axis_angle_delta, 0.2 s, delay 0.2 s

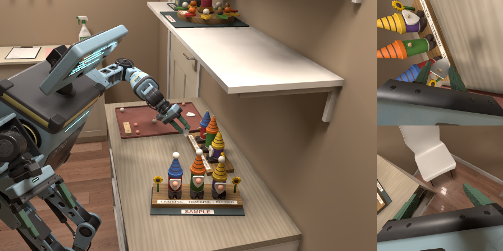R 367 -471 267, 55 -14 -82, -25 -97 0, 110. L 489 393 92, 72 3 -70, -68 27 -69, 43. Base. Camera 840 -1062 920, -20 86 -48, 97 25 5

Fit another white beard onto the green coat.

right position: 0.0 0.0 0.0
left position: 6.4 -6.0 1.2; rotation: 0.82 0.04 -0.57 34.9; gripper: 3.4
base: 0.0 0.0 0.0
